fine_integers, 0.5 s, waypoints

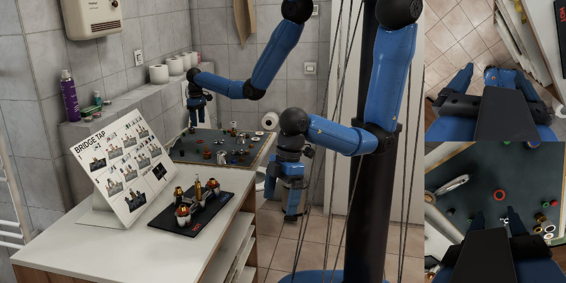R 317 -663 993, 1 0 -100, -86 -52 -1, 52. L 464 215 1027, 20 0 -98, 0 -100 0, 94. Base. Camera 1003 980 1564, -39 -85 -36, -90 44 -7
31663,-66254,99343,-27302,15396,-64,5237,46416,21491,102719,31238,44,3143,9400,0,0,0

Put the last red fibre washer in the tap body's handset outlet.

30824,-67741,98060,-26992,16012,17,5237,46425,21526,102705,31244,46,3141,9400,0,13,0
